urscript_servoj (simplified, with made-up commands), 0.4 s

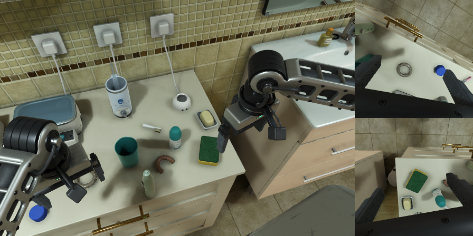R joints 135 44 -112 98 -58 96 -131, 416 -209 248, 0 0 -100, 0 100 0, 110. L joints 120 30 -107 73 -65 96 -139, 511 179 220, 0 0 -100, 0 100 0, 110. Torso joints 285. Camera 216 104 763, 51 -33 -80, -52 -85 2
right: servoj([2.3482, 0.7630, -1.9565, 1.7025, -1.0122, 1.6836, -2.2778])
right: rq_move(0)
left: servoj([2.0983, 0.5183, -1.8729, 1.2822, -1.1297, 1.6777, -2.4233])
left: rq_move(0)
set_torso([0.285])

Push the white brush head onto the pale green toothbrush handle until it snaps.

right: servoj([2.3641, 0.7543, -1.9509, 1.6812, -0.9980, 1.7043, -2.2848])
left: servoj([2.1122, 0.5107, -1.8640, 1.2625, -1.1222, 1.7006, -2.4296])
set_torso([0.246])
